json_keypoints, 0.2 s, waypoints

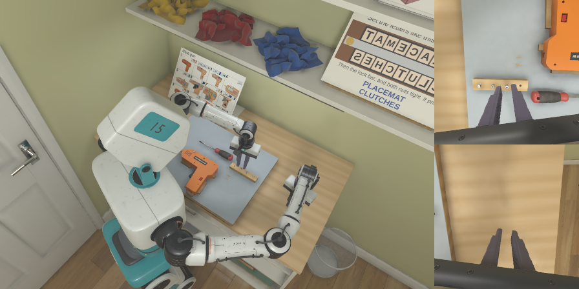R 590 -271 87, -1 0 -100, 18 -98 0, 22. L 541 24 85, 0 0 -100, -50 86 0, 22. Base. Camera -85 -565 1342, 38 48 -79, 82 -58 4
{"right": {"points": [590.4, -271.0, 207.4, 585.8, -250.7, 87.4, 593.4, -291.9, 87.4]}, "left": {"points": [541.3, 23.5, 204.6, 530.4, 41.9, 84.7, 551.6, 5.6, 84.5]}, "base": [0.0, 0.0, 0.000]}

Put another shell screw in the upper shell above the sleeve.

{"right": {"points": [590.5, -270.8, 206.8, 585.9, -250.4, 86.8, 593.5, -291.6, 86.8]}, "left": {"points": [540.4, 24.4, 181.1, 530.1, 42.9, 61.1, 551.3, 6.6, 61.1]}}
